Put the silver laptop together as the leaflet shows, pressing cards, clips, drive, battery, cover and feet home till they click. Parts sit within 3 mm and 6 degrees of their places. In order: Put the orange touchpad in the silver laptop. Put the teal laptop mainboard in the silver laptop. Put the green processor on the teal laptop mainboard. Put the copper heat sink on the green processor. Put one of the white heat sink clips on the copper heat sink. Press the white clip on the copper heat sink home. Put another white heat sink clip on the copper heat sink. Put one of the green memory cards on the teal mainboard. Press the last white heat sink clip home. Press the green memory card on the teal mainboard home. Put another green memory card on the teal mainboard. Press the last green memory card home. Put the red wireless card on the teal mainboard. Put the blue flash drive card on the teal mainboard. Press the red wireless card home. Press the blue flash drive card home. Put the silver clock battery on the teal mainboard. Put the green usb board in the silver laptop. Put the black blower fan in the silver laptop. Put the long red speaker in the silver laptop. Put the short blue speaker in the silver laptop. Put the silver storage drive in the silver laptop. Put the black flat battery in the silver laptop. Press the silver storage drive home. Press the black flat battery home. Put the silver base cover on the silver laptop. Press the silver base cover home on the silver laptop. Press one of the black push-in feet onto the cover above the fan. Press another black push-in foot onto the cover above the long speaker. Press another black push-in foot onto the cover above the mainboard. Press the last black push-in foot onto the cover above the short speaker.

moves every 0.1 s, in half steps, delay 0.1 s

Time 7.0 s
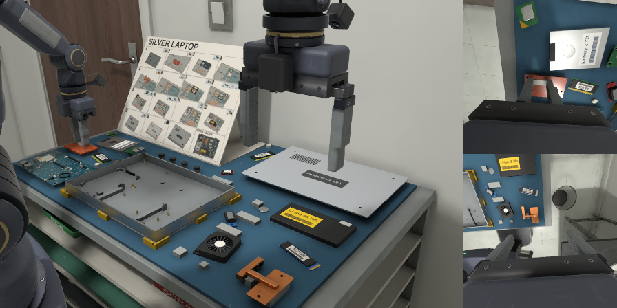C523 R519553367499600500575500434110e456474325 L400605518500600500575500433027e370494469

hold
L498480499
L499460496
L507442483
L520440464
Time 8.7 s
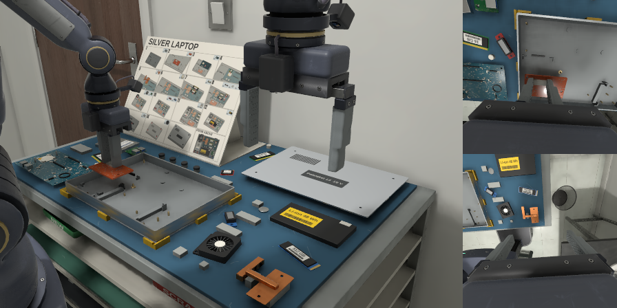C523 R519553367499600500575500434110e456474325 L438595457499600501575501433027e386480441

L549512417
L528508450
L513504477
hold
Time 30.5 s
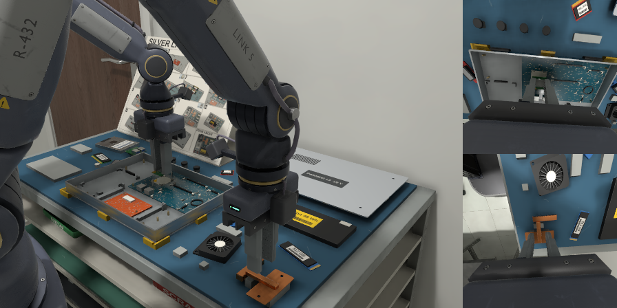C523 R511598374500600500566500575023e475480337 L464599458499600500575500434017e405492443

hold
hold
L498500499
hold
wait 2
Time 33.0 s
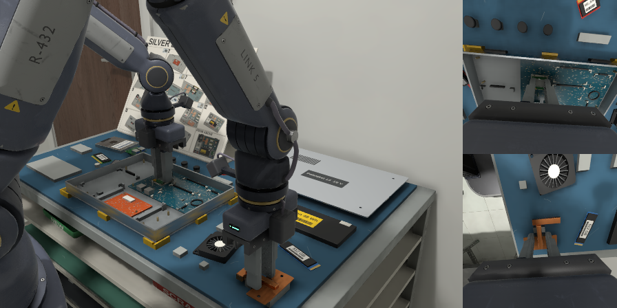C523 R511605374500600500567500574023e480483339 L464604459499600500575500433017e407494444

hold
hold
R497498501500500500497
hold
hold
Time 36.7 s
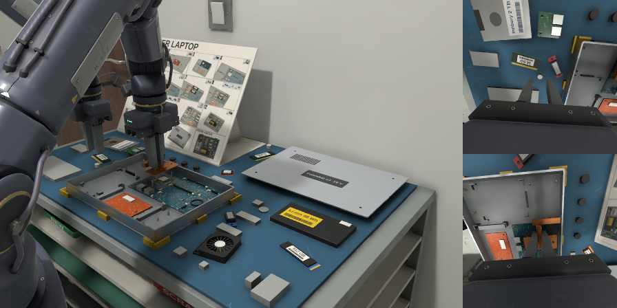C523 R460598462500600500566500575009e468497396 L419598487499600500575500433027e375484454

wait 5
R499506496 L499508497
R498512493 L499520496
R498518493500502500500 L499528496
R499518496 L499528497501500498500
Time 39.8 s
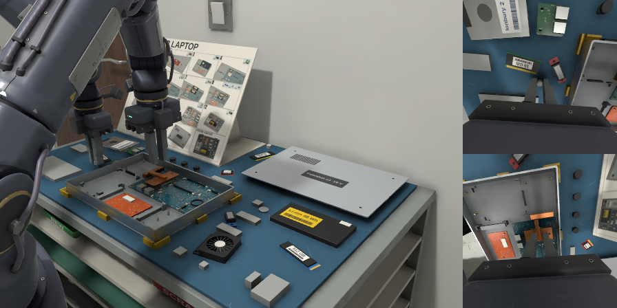C523 R462594461500600502573498568014e467494393 L419605487500600500575499433012e378486457

R574496513518594510500 L535446469500520500500
R577498516519600512500 L558468449500534500500
R576498518518598516500 L578488430500544500500
R573498521519598521500 L589496423500552500500
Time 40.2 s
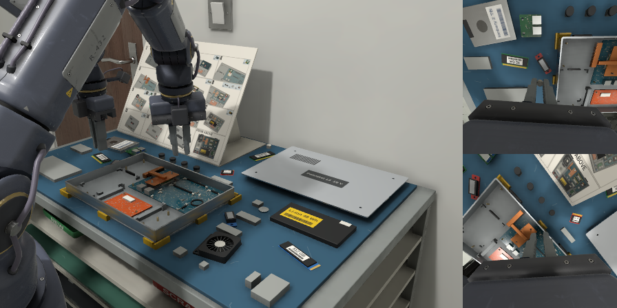C523 R474592464499599512598498520014e470492389 L424595482501600500568499426012e376482452

R574498525518598522500 L595502418500556500500
R573498529519598527500 L595508417500556500500
R571496533518598531500 L593516418500554500500
R570496537519596533500 L584524426499548497500
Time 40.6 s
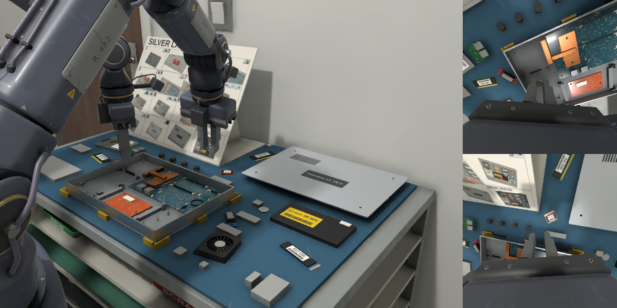C523 R491591469498596527582517446018e473494389 L445595465500600500532500405012e387485449

R567496542518594537500 L561522446499536497500
R563496545517594539500 L535516467501522498500
R557496551518592543500 L516506484500510500500
R554496555517590545500
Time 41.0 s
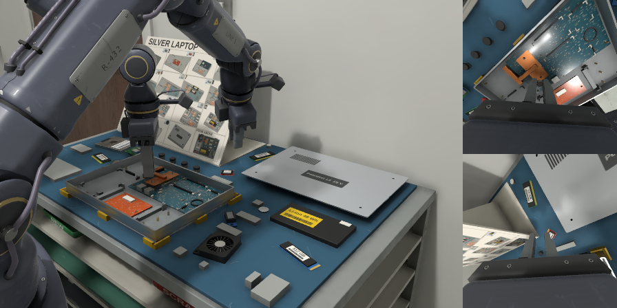C523 R506591478497591541523540411018e476499392 L458599453500600499506499400012e398490448

R552496560518588550500
R547496563517586552500
R544494566518586556500
R537494568518582558500
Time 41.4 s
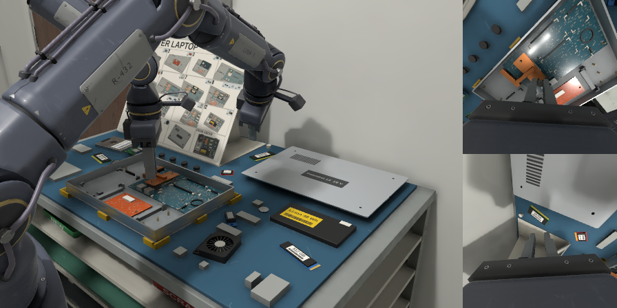C523 R516591488496585552461547420018e480509398 L459599453500600499504499400012e399490448

R532494573516582562500
R527498573516578564500
R518508564514566557500
R514522548512550543500
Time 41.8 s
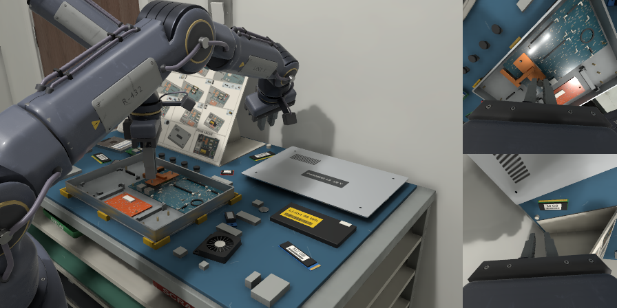C523 R524590503496577563410525464018e482524405 L459599453500600499505499400012e399490448

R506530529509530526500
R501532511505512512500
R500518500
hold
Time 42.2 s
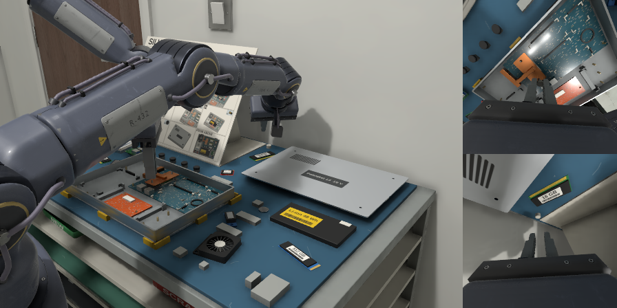C523 R526596512496572570400500494018e483536409 L459599453500600499505499400012e399490448

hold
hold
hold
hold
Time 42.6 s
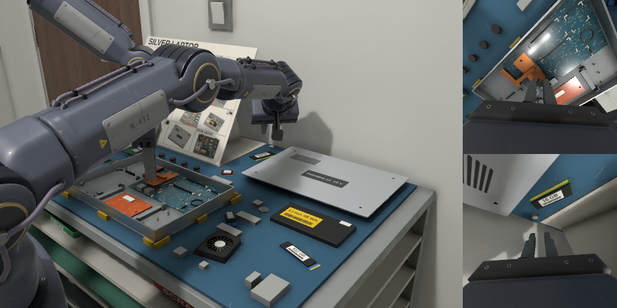C523 R527597512496571570400500494018e483537409 L459599453500600499505499400012e399490448

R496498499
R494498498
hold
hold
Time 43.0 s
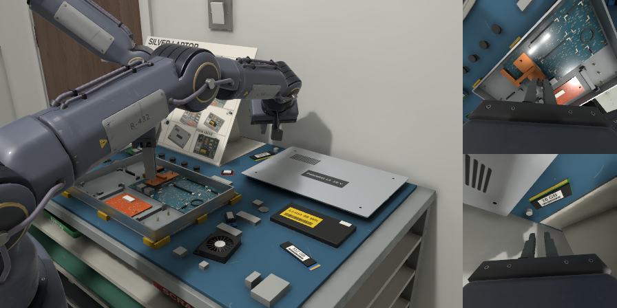C523 R526597512496571570400500494018e483537409 L459599453500600499505499400012e399490448

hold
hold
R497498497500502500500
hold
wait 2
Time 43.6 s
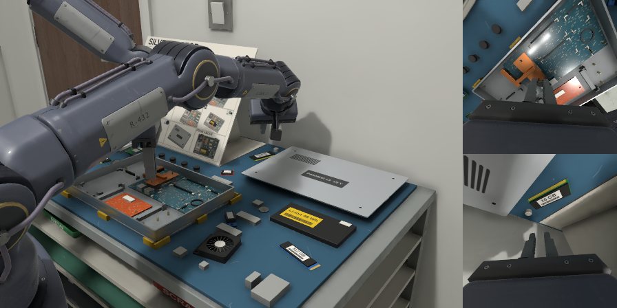C523 R526597512496571570400500495018e483536409 L459599453500600499505499400012e399490448

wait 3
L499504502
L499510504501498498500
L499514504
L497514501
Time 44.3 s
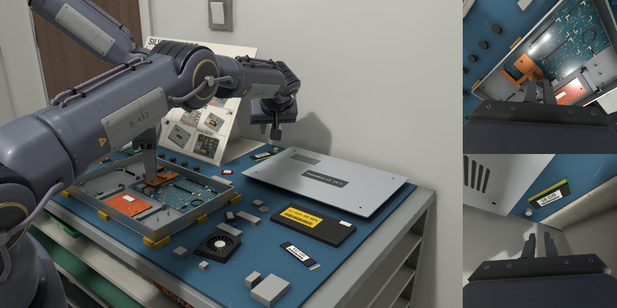C523 R526597512496571570400500495018e483536409 L459601453500600499505499400012e399491448

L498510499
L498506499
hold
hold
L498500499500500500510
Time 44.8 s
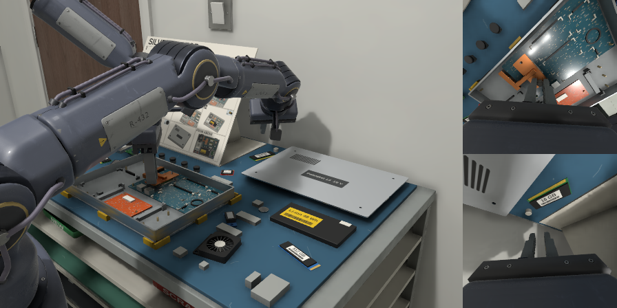C523 R526597512496571570400500495018e483536409 L459603453501600499506499400012e400492448

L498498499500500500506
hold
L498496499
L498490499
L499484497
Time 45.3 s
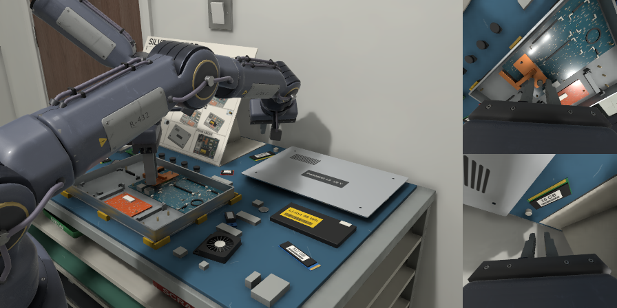C523 R526597512496571570400500495018e483536409 L459602453500600499506499400022e400491448

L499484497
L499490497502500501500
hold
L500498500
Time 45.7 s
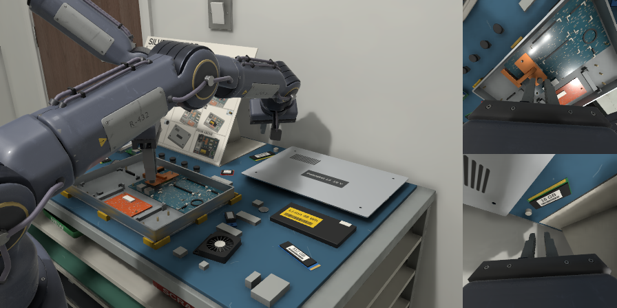C523 R526597512496571570400500495018e483536409 L459600453500600500506500400018e399490448

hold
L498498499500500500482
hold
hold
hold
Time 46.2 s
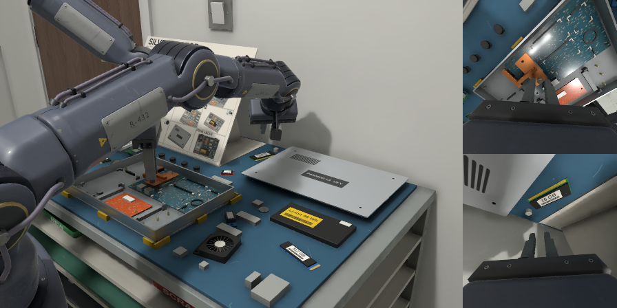C523 R526597512496571570400500495018e483536409 L459600454500600500506500400018e399490448

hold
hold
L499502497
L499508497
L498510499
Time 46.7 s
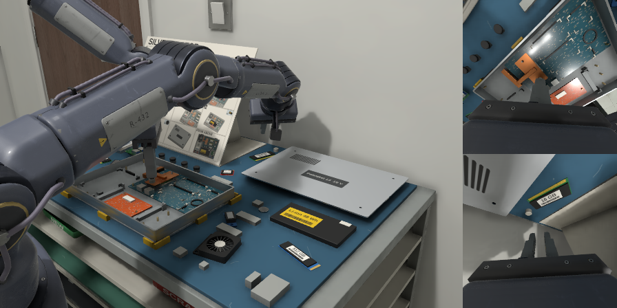C523 R526597512496571570400500495018e483536409 L459600453500600500506500400000e399490448

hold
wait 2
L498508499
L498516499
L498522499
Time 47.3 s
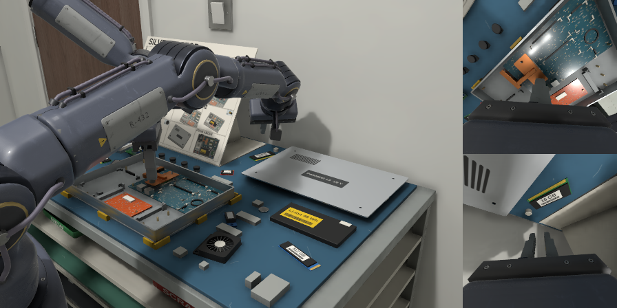C523 R526597512496571570400500495018e483536409 L459601453500600500506500400000e400491448

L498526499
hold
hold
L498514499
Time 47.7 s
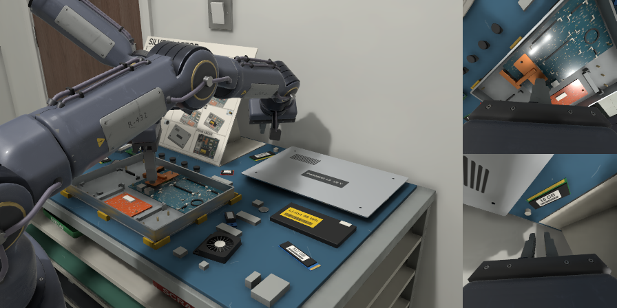C523 R526597512496571570400500495018e483537409 L459602453500600500506500400000e400491448

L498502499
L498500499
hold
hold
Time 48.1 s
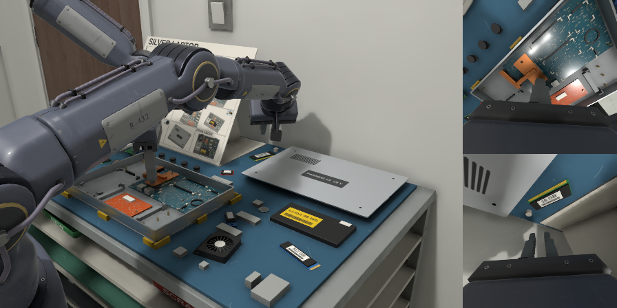C523 R526597512496571570400500495018e483537409 L459601453500600500506500400000e400491448

hold
R501498496498502499509 L497486501
R504498493496506499500 L494470505
R508498488494514500500 L479460521500492500500
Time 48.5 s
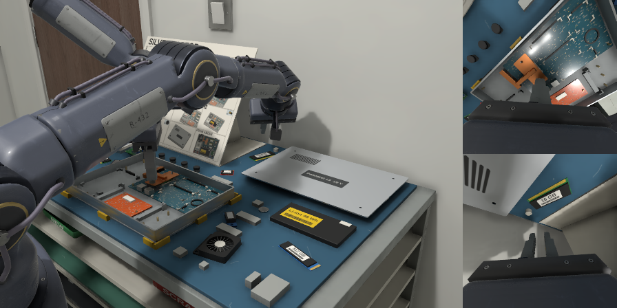C523 R526597512497572570400500496018e483536409 L459601453500600500506500400000e399491448

R512500481489524501500 L458462541500482500500
R516502476485528502500 L435474568500474500500
R517500478485528500500 L422490582500468500540
R514500483492520500500 L418500589500464500540
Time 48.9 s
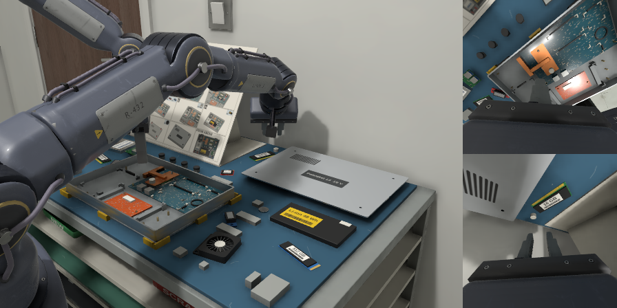C523 R529597509506577564400499510027e480532410 L451594462500600500516500401000e391486449

R505500489496512501500 L416500593500464500540
L413504592500464500540
R499498497 L415510591500464500540
L418516588502466501540
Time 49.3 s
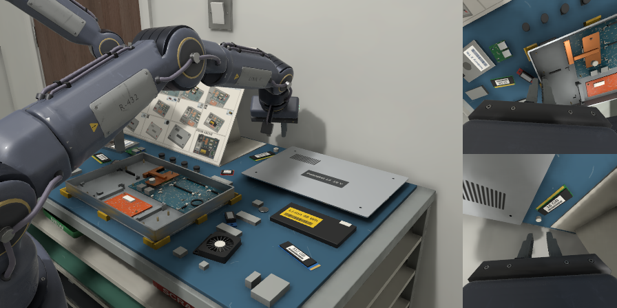C523 R531597506512579560402499520027e478530411 L437594478500600500537500407008e380485454

L427518580502470501540
L444516558500476500536
L466510534500486500500
L485504514
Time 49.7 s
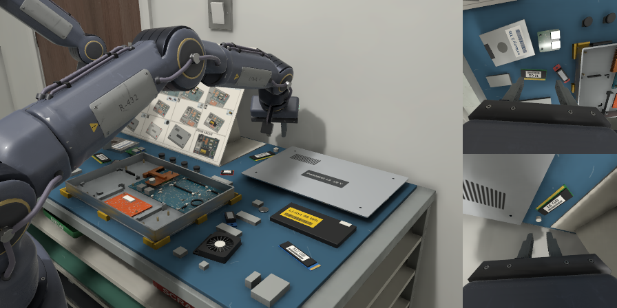C523 R531597507512580559402500520027e478531411 L420598497500600500559499419072e374487459

L495500503
hold
hold
hold
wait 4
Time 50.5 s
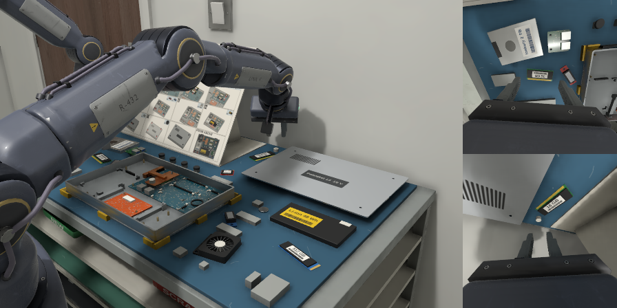C523 R531597507512580560402500520027e478531411 L418598499500600500561500421080e374487460

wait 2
R501510498
R501520498
R500528500
R500526500501502498500
R501528498
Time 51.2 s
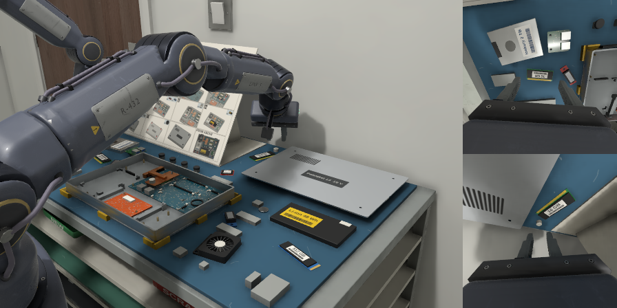C523 R531601507512580559402500520027e478533411 L418598499500600500561500421080e374487460

R499526497
R499518496
R499510497
hold
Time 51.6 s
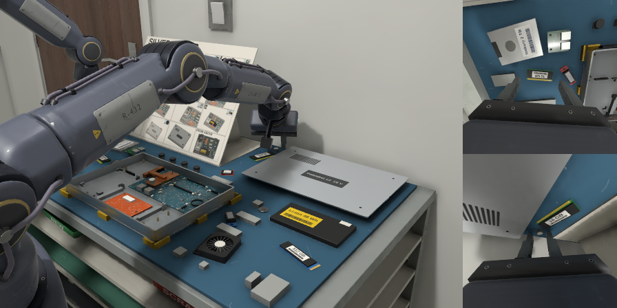C523 R531606507513579559402500521027e478536412 L418598499500600500561500421080e374487460

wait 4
R499498497500500500483
hold
hold
hold
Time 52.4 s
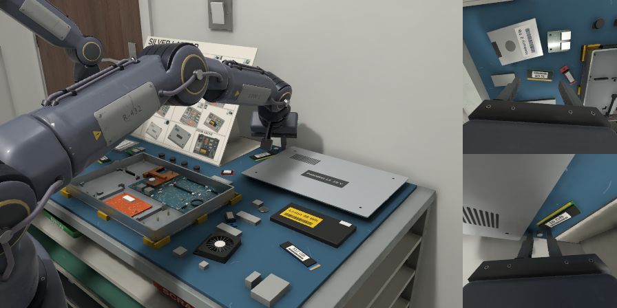C523 R531607507513579559402500521027e478537412 L418598499500600500561500421080e374487460

hold
hold
R499498496500500500497
R499498496500500500497
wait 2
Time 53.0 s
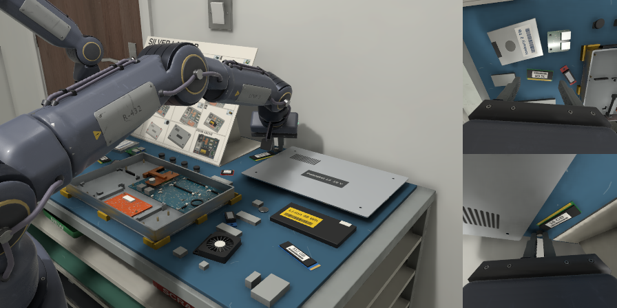C523 R532607507513580559402500521012e478537412 L418598499500600500561500421080e374487460

R499478497 L500498500
R497458497500498500500 L500500500
R493436487500494500500
R488432471500490500500
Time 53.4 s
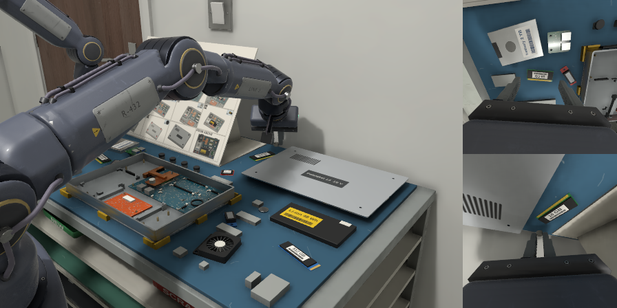C523 R531602507512580559402500520012e478534412 L418599499500600500561500421080e374487460

R472448443500476500500
R448478417498464499500
R424494403498454499500
R400498404500448500500
